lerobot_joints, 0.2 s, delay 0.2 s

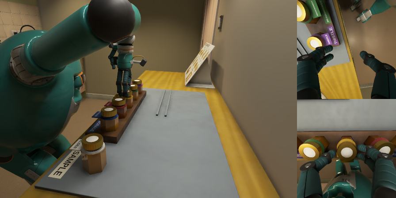R joints 132 72 -81 132 -66 85 15, 358 -133 103, -1 -1 -100, -31 -95 1, 52, tips 0 -35 145, 12 34 147, -12 34 147. L joints 124 62 -59 127 -63 100 -121, 344 99 152, 0 1 -100, -78 62 0, 65, tips 0 42 145, 12 -40 146, -12 -40 146. Torso joints 376. Base. Camera 323 -823 330, 17 92 -36, 98 -17 2
{"right_j1.pos": 132.3, "right_j2.pos": 72.2, "right_j3.pos": -80.6, "right_j4.pos": 131.7, "right_j5.pos": -66.4, "right_j6.pos": 85.4, "right_j7.pos": 15.4, "right_grip.pos": 41, "right_thumb_x.pos": 0.0, "right_thumb_y.pos": -35.0, "right_thumb_z.pos": 145.1, "right_index_x.pos": 11.5, "right_index_y.pos": 34.0, "right_index_z.pos": 146.7, "right_middle_x.pos": -11.5, "right_middle_y.pos": 33.9, "right_middle_z.pos": 146.7, "left_j1.pos": 124.0, "left_j2.pos": 61.8, "left_j3.pos": -58.6, "left_j4.pos": 127.4, "left_j5.pos": -63.3, "left_j6.pos": 100.0, "left_j7.pos": -120.6, "left_grip.pos": 51, "left_thumb_x.pos": 0.0, "left_thumb_y.pos": 41.6, "left_thumb_z.pos": 145.1, "left_index_x.pos": 11.5, "left_index_y.pos": -40.3, "left_index_z.pos": 146.5, "left_middle_x.pos": -11.5, "left_middle_y.pos": -40.0, "left_middle_z.pos": 146.1, "t1.pos": 376.4, "forward.pos": 0.0, "left.pos": 0.0, "turn_left.pos": 0.0}

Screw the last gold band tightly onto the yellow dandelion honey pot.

{"right_j1.pos": 128.1, "right_j2.pos": 71.8, "right_j3.pos": -75.5, "right_j4.pos": 132.1, "right_j5.pos": -67.4, "right_j6.pos": 87.8, "right_j7.pos": -31.3, "right_grip.pos": 42, "right_thumb_x.pos": 0.0, "right_thumb_y.pos": -34.7, "right_thumb_z.pos": 145.2, "right_index_x.pos": 11.5, "right_index_y.pos": 34.8, "right_index_z.pos": 146.7, "right_middle_x.pos": -11.5, "right_middle_y.pos": 34.3, "right_middle_z.pos": 146.7, "left_j1.pos": 123.9, "left_j2.pos": 61.8, "left_j3.pos": -58.6, "left_j4.pos": 127.4, "left_j5.pos": -63.4, "left_j6.pos": 100.0, "left_j7.pos": -120.7, "left_grip.pos": 52, "left_thumb_x.pos": 0.0, "left_thumb_y.pos": 41.8, "left_thumb_z.pos": 145.1, "left_index_x.pos": 11.5, "left_index_y.pos": -40.3, "left_index_z.pos": 146.5, "left_middle_x.pos": -11.5, "left_middle_y.pos": -40.3, "left_middle_z.pos": 146.1, "t1.pos": 376.7, "forward.pos": 0.0, "left.pos": 0.0, "turn_left.pos": 0.0}
